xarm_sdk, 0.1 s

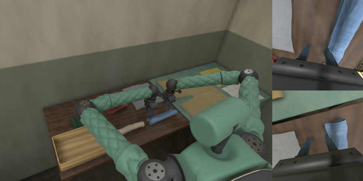R 739 -222 39, 1 0 -100, -99 -15 -1, 48. L 707 -50 38, 0 1 -100, -99 -15 0, 48. Camera -224 486 1073, 72 -32 -62, -35 -93 7
right.set_servo_cartesian([739.1, -222.4, 39.1, -179.6, -0.2, -81.3])
right.set_gripper_position(375)
left.set_servo_cartesian([706.6, -49.9, 38.1, 179.8, 0.4, -81.7])
left.set_gripper_position(375)

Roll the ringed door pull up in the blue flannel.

right.set_servo_cartesian([723.0, -224.5, 59.8, -179.7, 0.0, -81.3])
right.set_gripper_position(436)
left.set_servo_cartesian([690.6, -51.5, 58.3, 180.1, 0.3, -81.7])
left.set_gripper_position(436)
